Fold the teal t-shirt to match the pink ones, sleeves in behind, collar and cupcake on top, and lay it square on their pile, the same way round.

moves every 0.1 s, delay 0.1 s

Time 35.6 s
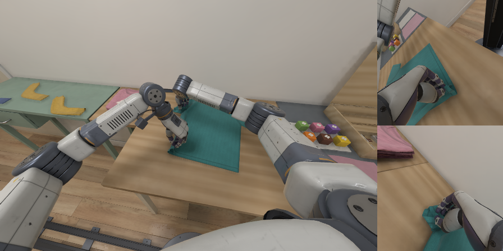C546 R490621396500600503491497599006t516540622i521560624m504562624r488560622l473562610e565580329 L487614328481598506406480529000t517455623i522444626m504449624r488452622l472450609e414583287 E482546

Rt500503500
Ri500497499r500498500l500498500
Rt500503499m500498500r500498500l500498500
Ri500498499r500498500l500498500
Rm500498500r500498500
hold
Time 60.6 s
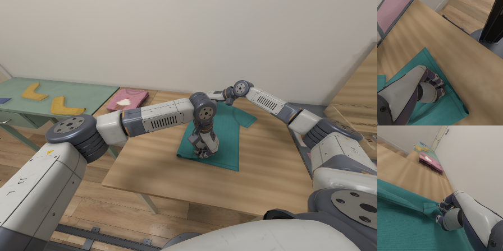C546 R526619389474596508418474551000t516542622i521558625m504556624r487554622l472556609e608581310 L512620321456589512415455527000t517455623i522443626m504448625r487451622l472449609e437567297 E482546

R504500499t499487502i500506500m500508501r500508500l500509500 Lr500490500l500492500
R504500499t500489502i500507501r500507500l500507500 L500499500t499512501i500492500m500492500r500491500l501491500
R503500499t500492501i500506500m500505500r500506500l501506500 L500498500t500507500i500495500m500495500r500493500l501493500
R503500499i500504500m500504500r500505500l500505500 L500495500t500507500i500494500m500494500r500492500l500492500
R503500499t500496500i500504500m500504500r500505500l500504500 L500493500500500501500i500496500m500495500l500494500
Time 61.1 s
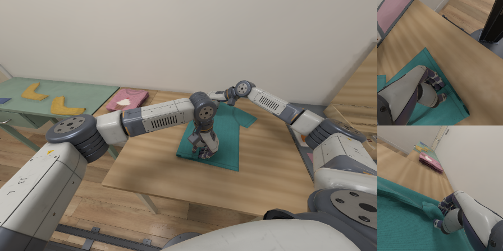C546 R527619389474596508418474551022t515528625i521565625m504565625r487565622l472568609e609581309 L512619321456589512415455526019t515471624i521436625m504436625r487436621l472434610e437567297 E482546

R503500499t500496500i500504500m500505500r500505500l500504500 L500490500t500504500i500495500m500495500r500495500l500495500
R503500499 L500489499t500503500i500497500
Ri500502500 L500488499
Rl500501500 L500488500
L500489501e500489501
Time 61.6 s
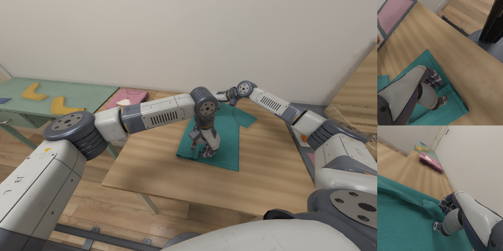C546 R529619388474596508418474551031t515524625i521570625m504571625r487571622l472572609e610581308 L512614320455589512415454527030t515475624i521431625m504430625r487430621l472428610e437564297 E482546

L500491500e499486501
L500494500
hold
hold
hold
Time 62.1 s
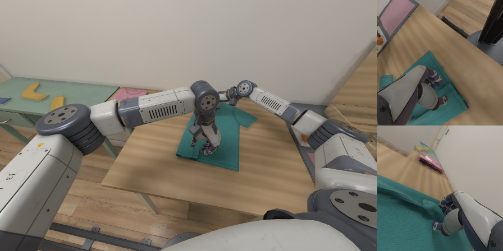C546 R529619388474596508418474551032t515524625i521570625m504571625r487571622l472573609e610581308 L512610321455589512415454526030t515476624i521431625m504430625r487430621l472428610e437560298 E482546

R501500500499499497500t500498500i500502500m500501500r500501500l500502500
R501501499498499494500t500496500i500503500m500503500r500503500l500503500
R501501499498498493500t500497500i500503500l500503500
R502501499499498493500t500496500i500503500m500503500r500503500l500503500
R503500500499499493500t500498500r500502500
